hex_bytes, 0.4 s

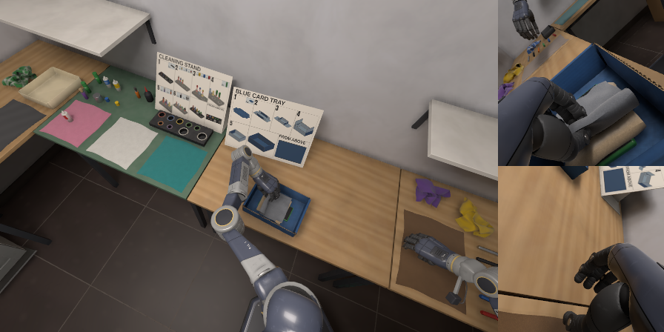R 659 875 158, 21 96 21, -70 0 71, 39, tips 15 20 124, 21 74 125, 4 74 125, -13 75 122, -27 76 109. L 135 954 397, 22 96 -17, -78 28 56, 0, tips 15 -43 122, 20 -58 125, 4 -59 124, -13 -55 121, -27 -57 109. Base. Camera 1004, 4 86 50, 100 -5 0

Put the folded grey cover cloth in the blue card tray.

80080080080080080098D80080080080080080080080080080080080080080080080B8567E67307EC804B707F98F682A80675E8187FF79081180578880180178E800800800800
